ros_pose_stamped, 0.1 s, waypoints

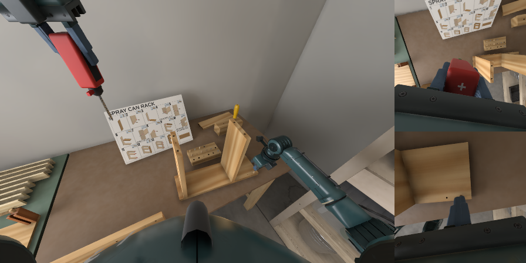R 476 -293 66, 16 7 -98, 43 -90 1, 0. L 444 263 560, 26 0 -97, 1 -100 0, 42. Base. Head 0 42. Camera 113 0 636, 74 0 -67, 0 -100 0
right_pose: {position: {x: 0.4765, y: -0.2929, z: 0.0659}, orientation: {x: -0.972, y: -0.220, z: -0.085, w: 0.016}}
right_gripper: {position: 0.0000}
left_pose: {position: {x: 0.4438, y: 0.2630, z: 0.5595}, orientation: {x: 0.991, y: 0.003, z: 0.130, w: 0.001}}
left_gripper: {position: 0.0418}
base: {forward: 0.0000, left: 0.0000, turn_left: 0.000}
head: {pan: -0.001, tilt: 0.735}

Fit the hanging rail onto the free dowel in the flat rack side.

right_pose: {position: {x: 0.4765, y: -0.2928, z: 0.0660}, orientation: {x: -0.971, y: -0.221, z: -0.088, w: 0.019}}
right_gripper: {position: 0.0002}
left_pose: {position: {x: 0.4429, y: 0.2628, z: 0.5603}, orientation: {x: 0.991, y: 0.000, z: 0.135, w: 0.001}}
left_gripper: {position: 0.0319}
base: {forward: 0.0004, left: -0.0020, turn_left: 0.000}
head: {pan: 0.004, tilt: 0.735}
